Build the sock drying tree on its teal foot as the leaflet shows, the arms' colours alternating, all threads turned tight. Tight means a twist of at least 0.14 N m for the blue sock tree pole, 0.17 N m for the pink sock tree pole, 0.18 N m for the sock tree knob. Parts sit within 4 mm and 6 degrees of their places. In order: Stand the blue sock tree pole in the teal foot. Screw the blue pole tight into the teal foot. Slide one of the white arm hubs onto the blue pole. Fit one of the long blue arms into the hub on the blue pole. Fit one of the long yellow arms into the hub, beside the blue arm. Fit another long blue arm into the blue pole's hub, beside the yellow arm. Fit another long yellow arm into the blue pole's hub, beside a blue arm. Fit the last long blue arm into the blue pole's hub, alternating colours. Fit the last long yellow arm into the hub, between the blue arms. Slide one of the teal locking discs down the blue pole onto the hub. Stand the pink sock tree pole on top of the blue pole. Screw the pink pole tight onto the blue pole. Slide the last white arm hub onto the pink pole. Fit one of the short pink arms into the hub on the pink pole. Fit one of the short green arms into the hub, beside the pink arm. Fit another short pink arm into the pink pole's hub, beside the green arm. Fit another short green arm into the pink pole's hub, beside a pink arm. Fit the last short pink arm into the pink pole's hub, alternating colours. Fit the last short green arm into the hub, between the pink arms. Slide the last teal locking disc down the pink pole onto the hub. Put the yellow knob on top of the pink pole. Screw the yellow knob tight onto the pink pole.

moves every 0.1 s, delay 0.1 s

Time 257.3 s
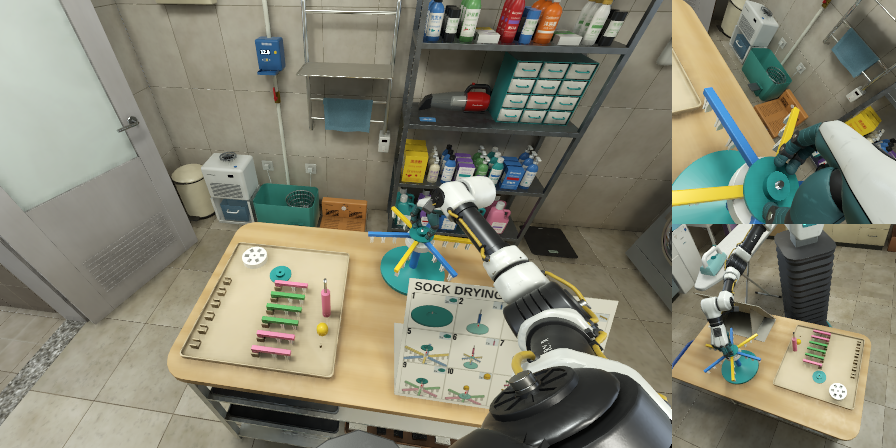C542 R559647411497600498463501593038t515520624i524574625m506573625r490541561l478540555e574600309 E470542

R499485498r500500502l501500502
R496471496500499500500r500500502
R490461493500497500500l501500501
R473467484500492500500l500500501
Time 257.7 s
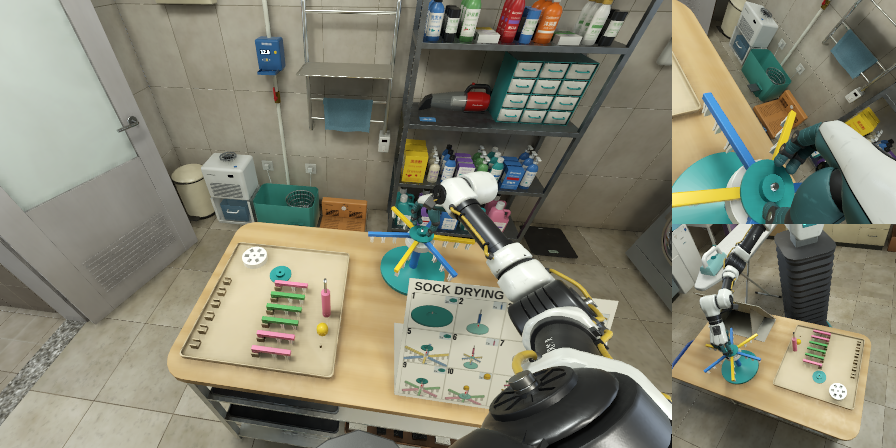C542 R558640410497600498462501593038t515520624i524574625m506574625r490540566l479540558e577597309 E470542

R457482475500487500500
R447493469500483500500l500499501
R443496468500482500500
R444496468501482500500
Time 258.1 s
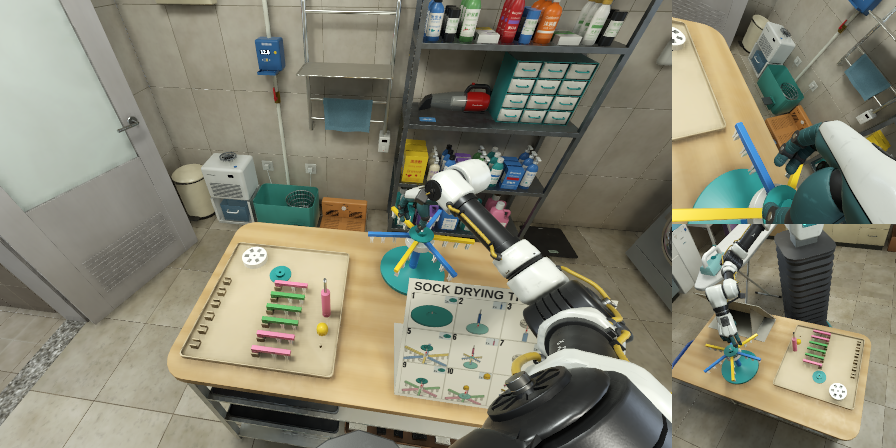C542 R545634403498600498449501586038t515520624i524574625m506574625r490540566l478539559e579597307 E470542

R444496468501483500500
R445495468500483500500
R444495468500482500500
R444496468500482500500
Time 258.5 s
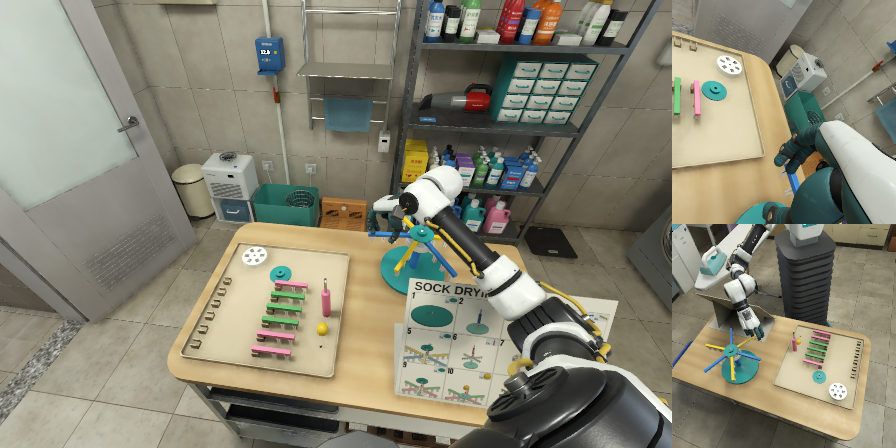C542 R523633391499600499431500572038t515520624i524574625m506574625r490540566l478539560e574605305 E470542

R444496469501482500500
R444495469500483500500
R446496469500483499500
R454496473500486499500
